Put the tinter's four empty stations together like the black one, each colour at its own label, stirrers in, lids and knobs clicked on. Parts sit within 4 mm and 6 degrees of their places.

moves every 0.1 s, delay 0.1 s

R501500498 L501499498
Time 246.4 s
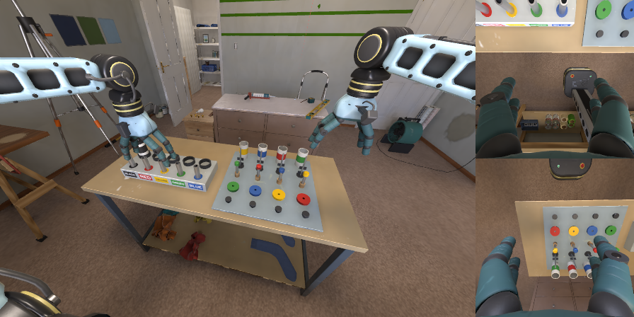C539 R570562344500600500403500523112t519434631i519566631m481566631r481434631e586521270 L434573344500600500597500477112t519566631i519434631m481434631r481566631e398516276 E513538

B502502503
B507506511
L499500500 B514511523
R497500502 B521517535
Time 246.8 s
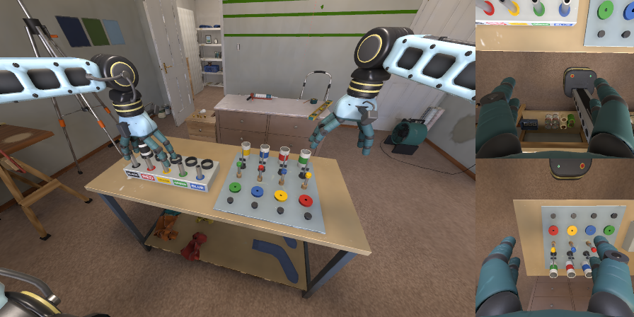C538 R570562344500600500403500523112t519434631i519566631m481566631r481434631e586521269 L434572344500600500597500477112t519566631i519434631m481434631r481566631e398516277 E513538

B527523546
B532528555
B537532563
B541536569
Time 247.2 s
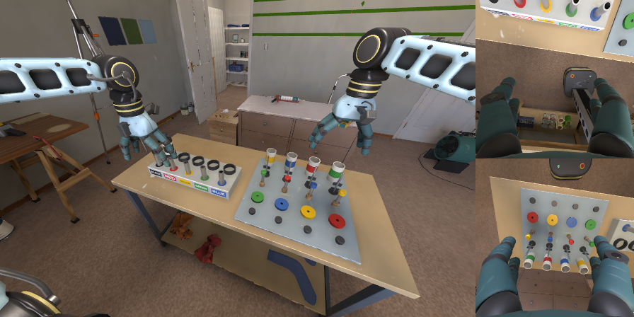C539 R569563344500600500403500523112t519434631i519566631m481566631r481434631e587521266 L434573344500600500597500477112t519566631i519434631m481434631r481566631e400516276 E513538

B543539575
B545541578
B546542580
B546542579
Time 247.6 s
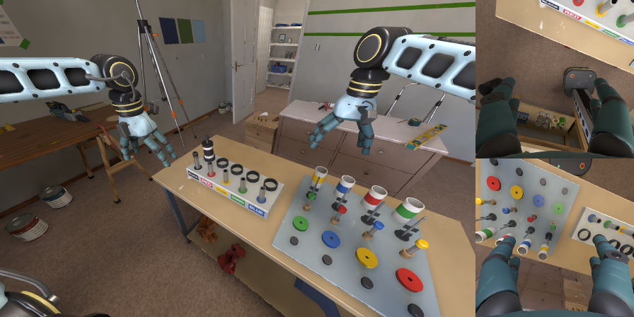C539 R569562344500600500403500523112t519434631i519566631m481566631r481434631e588521264 L434573344500600500597500477112t519566631i519434631m481434631r481566631e400516276 E513538

B544541578
B542538574
B539535568
B535531561
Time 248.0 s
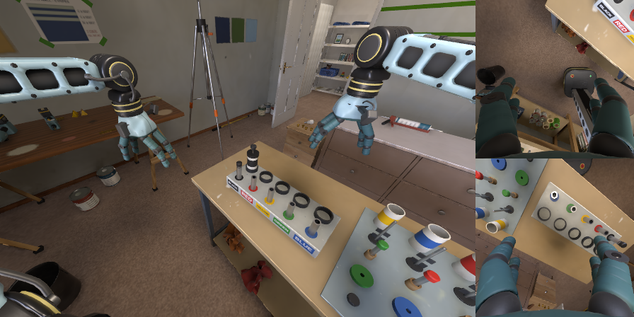C539 R569562343500600499403500523112t519434631i519566631m481566631r481434631e586521269 L434573343500600500597500477112t519566631i519434631m481434631r481566631e398516275 E513538

B531527552
B525522543
B519516532
B512510521
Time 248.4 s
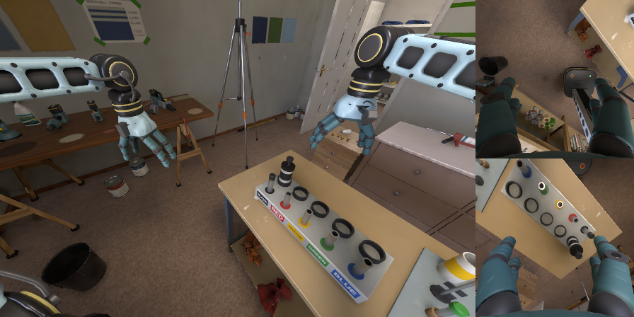C539 R570562343500600499403500523112t519434631i519566631m481566631r481434631e588521266 L434573343500600500597500477112t519566631i519434631m481434631r481566631e399516275 E513538

B506504509
hold
hold
hold
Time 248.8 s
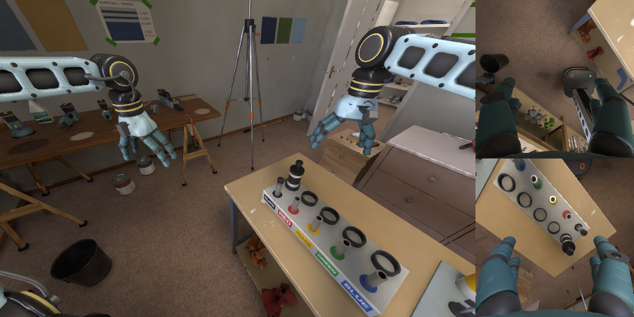C539 R570562343500600500403500523112t519434631i519566631m481566631r481434631e586521269 L435573343500600500597500477112t519566631i519434631m481434631r481566631e398516275 E513538

hold
hold
hold
hold
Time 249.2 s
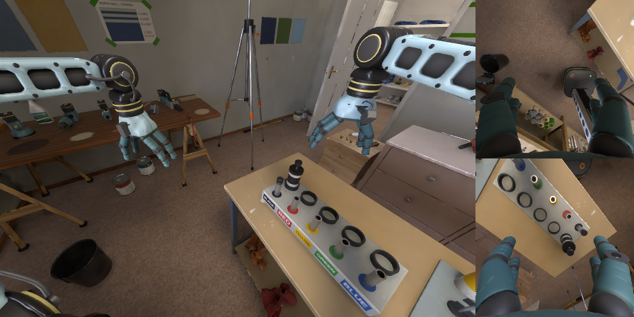C539 R569562344500600500403500523112t519434631i519566631m481566631r481434631e586521270 L434573344500600500597500477112t519566631i519434631m481434631r481566631e398516276 E513538

hold
E494502
E472508
E440517
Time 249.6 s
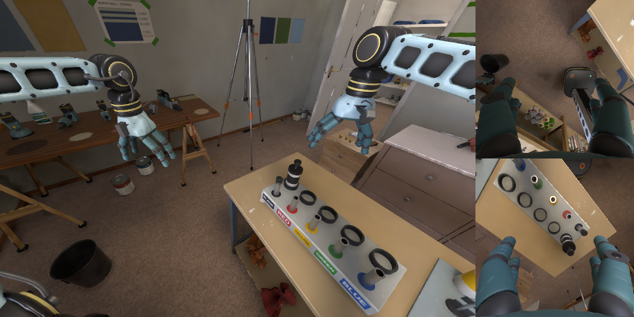C539 R568562345500600500402500522112t519434631i519566631m481566631r481434631e585521271 L433573343500600500598500478112t519566631i519434631m481434631r481566631e397516275 E513538

E406526
E381534
E369537
E375536
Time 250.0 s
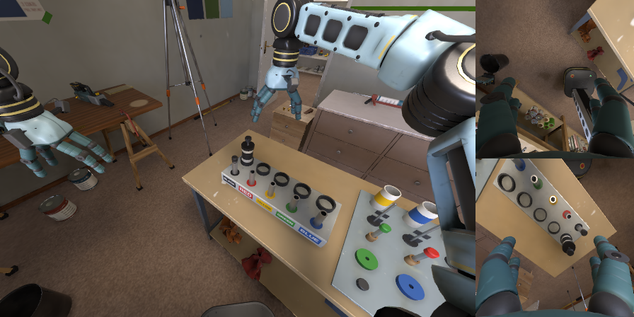C545 R519560363500600500401500483112t519434631i519566631m481566631r481434631e563518301 L394571310500600500599500517112t519566631i519434631m481434631r481566631e387513233 E490545

E396529
E431519
hold
hold
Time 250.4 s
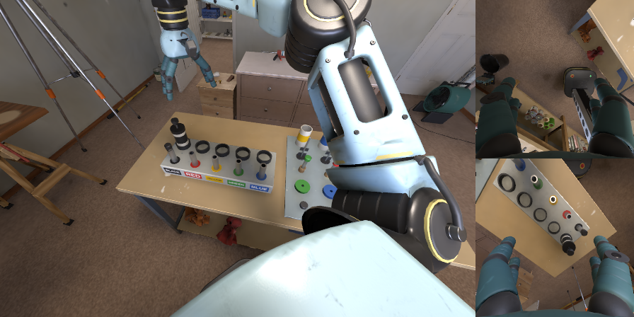C552 R462558360500600500417500444112t519434631i519566631m481566631r481434631e528516322 L370568261500600500583500556112t519566631i519434631m481434631r481566631e395511188 E466551

hold
hold
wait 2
R515502495500503500500t500502500i500498500m500498500r500502500
R529504490501507500500t500512500i500488500m500488500r500512500
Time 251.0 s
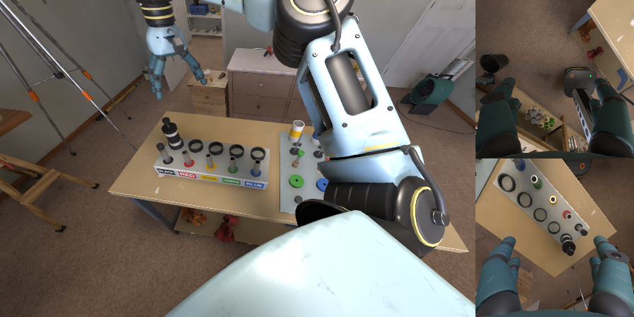C552 R458557359500600500419500442112t519434631i519566631m481566631r481434631e525516323 L370568257500600500581500558112t519566631i519434631m481434631r481566631e397511185 E465552

R544506486502517500500
R552507485503528500500t500511500i500489500m500489500r500511500e558489500
R556508486503535501500t500511499i500490499m500490499r500510499
R557509488504539501500t500511500i500489500m500489500r500511500e558501498
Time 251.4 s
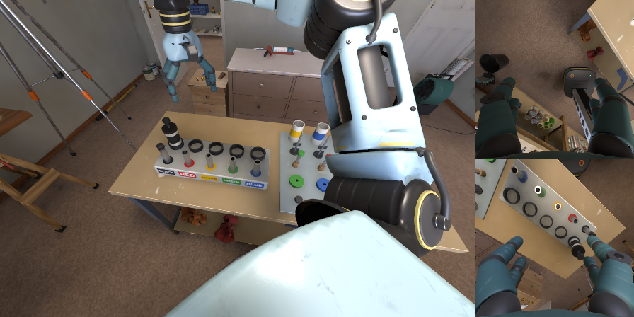C552 R470559356500600503410501456091t519446631i519554632m481554632r481446632e540513324 L370568257500600500581500558112t519566631i519434631m481434631r481566631e397511185 E465552

R557509490504539501500t500506500i500494500m500494500r500506500e557509499
R557510491504540501500t500512500i500481500m500481500r500519500e555517500
R557510493504540502500t500503500i500496500m500496500r500504500e554522498
R557510494504540502500t500511499i500484498m500484498r500516498e552529497
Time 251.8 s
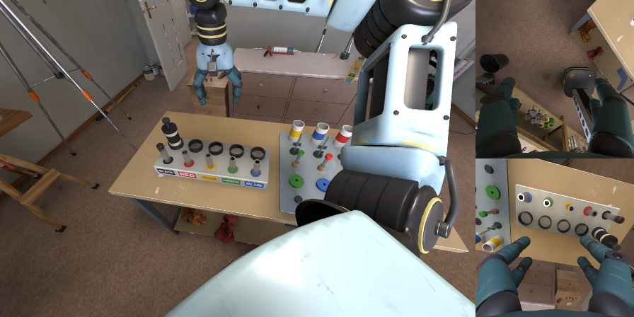C552 R486562353500600507400501495072t519456631i519545631m481545631r481455631e561514324 L370568257500600500581500558112t519566631i519434631m481434631r481566631e397511186 E465552

R557510496504539503500t500497500i500504500m500504500r500496500
R557510497504539503500i500505500m500505500r500495500
R557510499504540504500e544542490
R556510499504540504500
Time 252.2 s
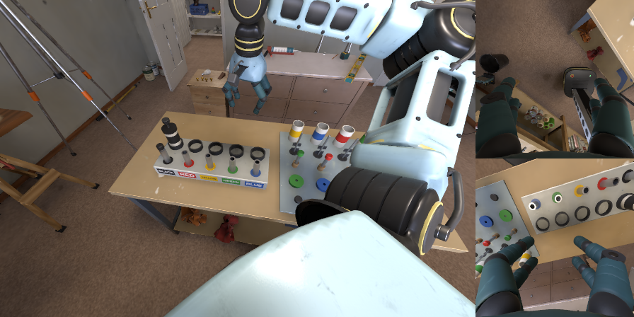C552 R508566351501599513411495545061t519461631i519538631m481538631r481462631e579525321 L369568257500600500581500558112t519566631i519434631m481434631r481566631e396511185 E465552

R556511501505540504500
R556511503505539504500
R557512504505539505500
R556511505505539506500
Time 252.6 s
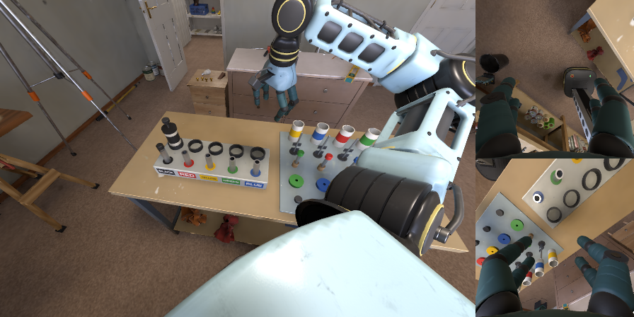C552 R527570352502598517441487580066t519459631i519541631m481541631r481459631e593542317 L369568257500600500581500558112t519566631i519434631m481434631r481566631e396511186 E465552

R556512506505540506500e521545475
R556512507505540507500e519538471
R556513508505540507500e518531468
R556513509506539507500e517524466
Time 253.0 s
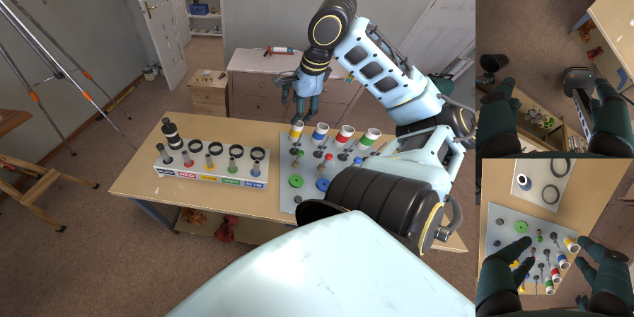C552 R545574355502598522484479596066t519459631i519541631m481541631r481459631e601558308 L369568257500600500581500558112t519566631i519434631m481434631r481566631e396511186 E465552

R556513510506539507500e516516465
R556513511506539508500e516508463
R555513513506539509500e515501463
R555513514506539510500e513497465
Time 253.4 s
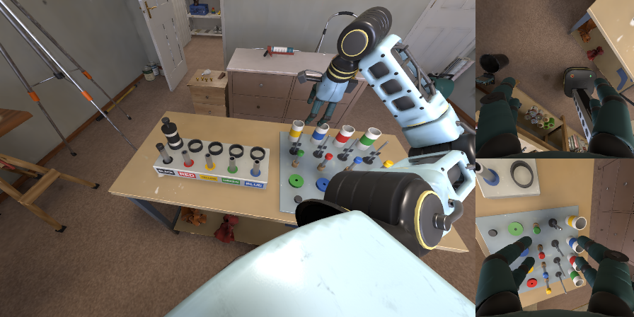C552 R564579358503596527530474592066t519459631i519541631m481541631r481459631e607565296 L369568258500600500581500558112t519566631i519434631m481434631r481566631e396511186 E465552

R554514515507538510500e510499469
R554515516507538510500
R553515517507538511500
R552516518507538512500
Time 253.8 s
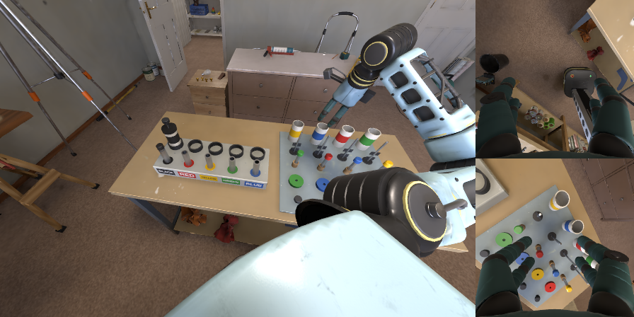C552 R582584364505595532570474567066t519459631i519541631m481541631r481459631e610565285 L369568258500600500581500558112t519566631i519434631m481434631r481566631e396511186 E465552

R551518519507537512500e500509491
R550519520507537513500e499510494
R549520521507537513500e498509499
R549522522507536513500e498507502
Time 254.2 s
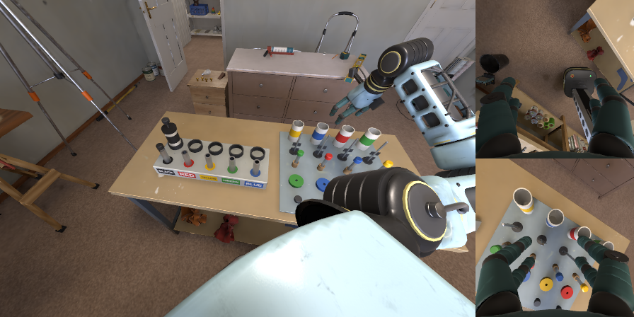C552 R599590371505593536595484528066t519459631i519541631m481541631r481459631e610568282 L369568258500600500581500558112t519566631i519434631m481434631r481566631e396511186 E465552

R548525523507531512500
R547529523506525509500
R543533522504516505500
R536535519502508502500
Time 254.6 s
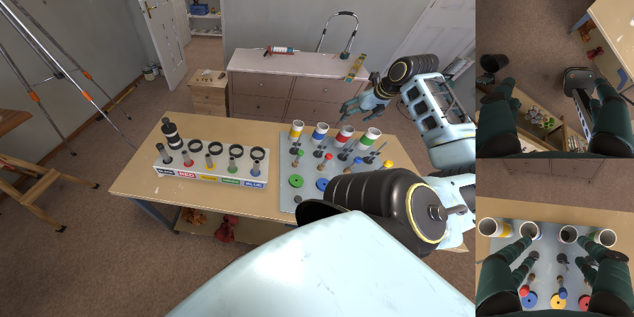C552 R615598379506591540600498490066t519459631i519541631m481541631r481459631e610569284 L369568258500600500581500558112t519566631i519434631m481434631r481566631e396511186 E465552

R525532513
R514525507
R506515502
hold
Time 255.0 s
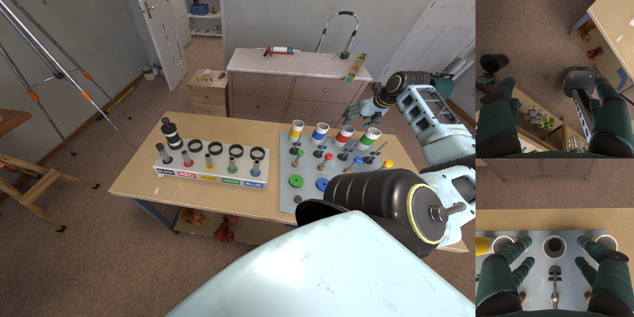C552 R624609385507591541599500484066t519459631i519541631m481541631r481459631e609569287 L369568258500600500581500558112t519566631i519434631m481434631r481566631e396511186 E465552

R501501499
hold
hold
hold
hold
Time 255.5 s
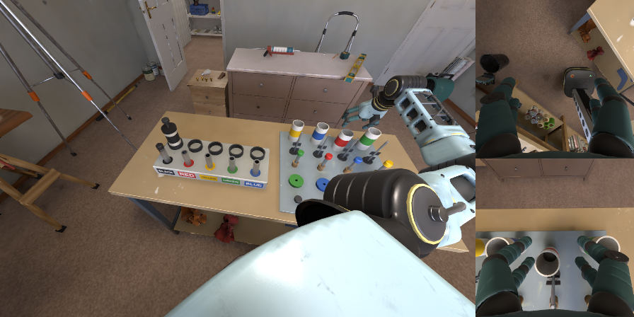C552 R625611385507591541599500484066t519459631i519541631m481541631r481459631e609569287 L369568258500600500581500558112t519566631i519434631m481434631r481566631e396511186 E465552

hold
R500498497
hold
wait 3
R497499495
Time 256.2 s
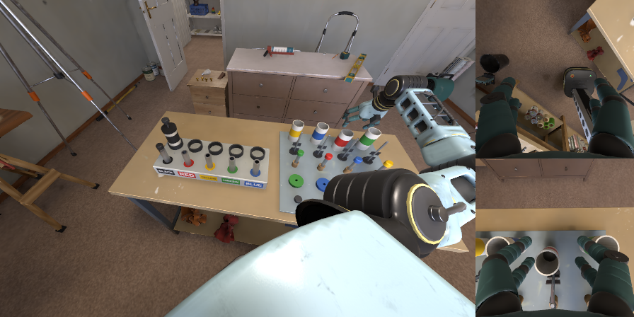C552 R625611385507591542599500484066t519459631i519541631m481541631r481459631e609569287 L369568258500600500581500558112t519566631i519434631m481434631r481566631e396511186 E465552

R494499491e500507492
R490502486
R489505484
R490507485
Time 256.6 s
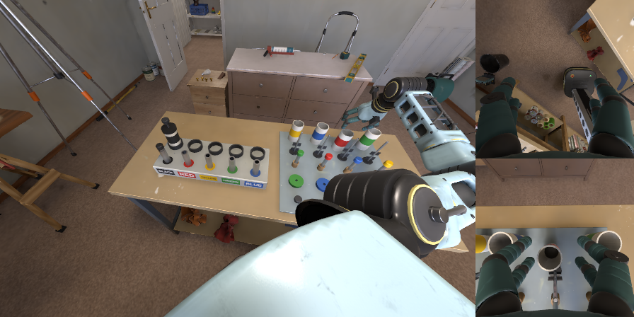C552 R623611383507591542599500484066t519459631i519541631m481541631r481459631e609571285 L369568258500600500581500558112t519566631i519434631m481434631r481566631e396511186 E465552

R493507489
R496504494
hold
hold
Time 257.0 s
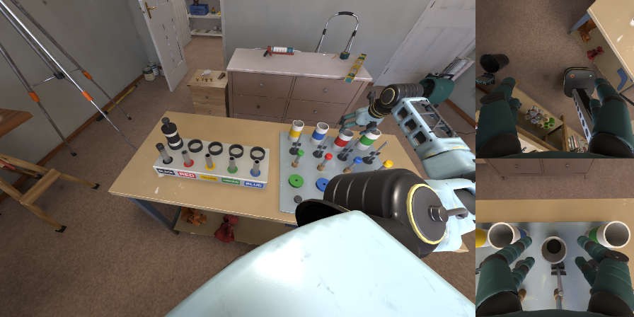C552 R621614379507591542599500483066t519459631i519541631m481541631r481459631e609573281 L369568258500600500581500558112t519566631i519434631m481434631r481566631e396511186 E465552

hold
R499508498t500505500i500495500m500495500r500505500
R499518498
R500525498t500505500
R500526499t500505500i500495500m500495500r500505500
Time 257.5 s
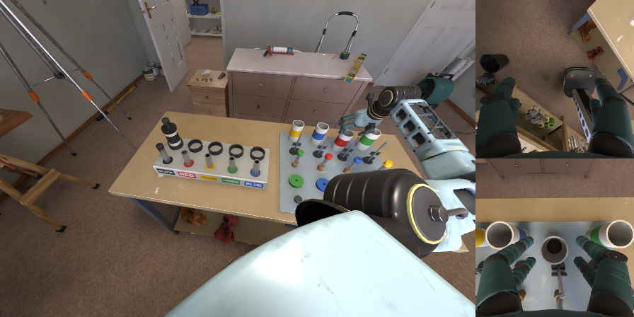C552 R620616379507591541599500484060t519462631i519538631m481538631r481462631e609573280 L369568258500600500581500558112t519566631i519434631m481434631r481566631e396511186 E465552

R500520499t500505500i500495500m500495500r500505500
R500513498t500505500i500495500m500495500r500505500
R500506498t500505500i500495500m500495500r500505500
Rt500505500i500495500m500495500r500505500
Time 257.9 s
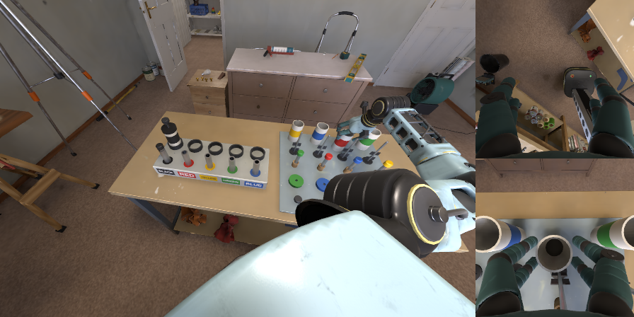C552 R620624379507591541599500484049t519468631i519533631m481533631r481467631e609574280 L369568258500600500581500558112t519566631i519434631m481434631r481566631e396511186 E465552

Rt500505500i500494500m500494500r500506500
Rt500505500i500494500m500494500r500506500
Rt500501500i500499500m500499500r500506500
Rt500504498i500493498m500493498r500506498
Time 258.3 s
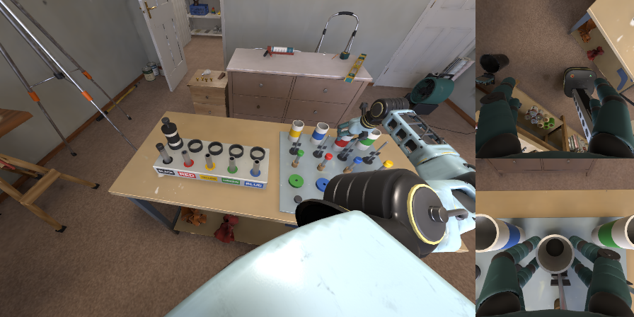C552 R620625379507591541599500484040t519473632i519528632m481528632r481472632e609574280 L369568258500600500581500558112t519566631i519434631m481434631r481566631e396511186 E465552

Rt500511497i500483495m500483495r500515495
R500497499t500516495i500474491m500474491r500524492
R500484499t500516495i500474491m500474491r500525491e500500501
R499467500e500498502
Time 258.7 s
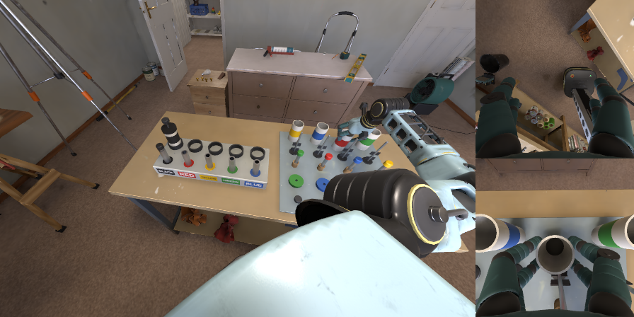C552 R620625379507591541599500483035t519475630i519526631m481526631r481474631e609574280 L369568258500600500581500558112t519566631i519434631m481434631r481566631e396511186 E465552

R496450501i500476492
R492439503
R485435506
R478436509499500500500
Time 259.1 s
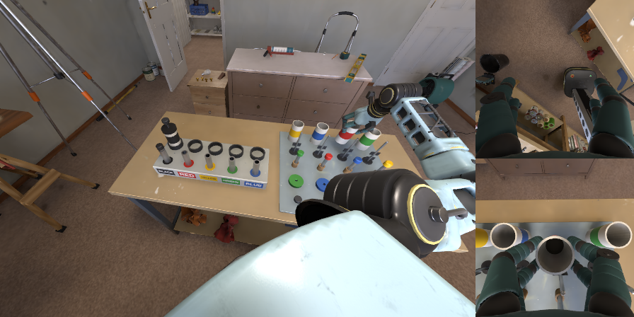C552 R619611380507591542599500484033t519476630i519526631m481526631r481474631e609572281 L369568258500600500581500558112t519566631i519434631m481434631r481566631e396511186 E465552

R468440512e497483527
R460445514e495483530
R453452516e492484533
R447459516499500500500e491480532
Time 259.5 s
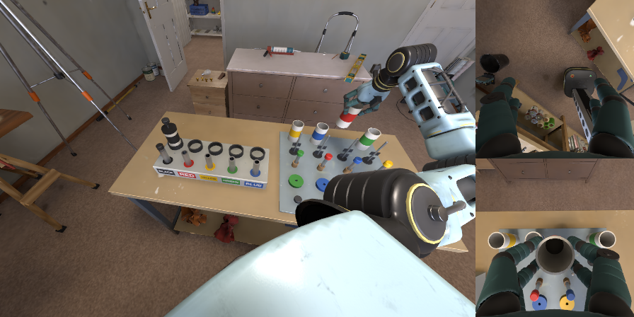C552 R610590384507591541599500484033t519476630i519526631m481526631r481474631e609566289 L369568258500600500581500558112t519566631i519434631m481434631r481566631e396511186 E465552

R442466516e489480532
R438473515
R436479513
R434485511
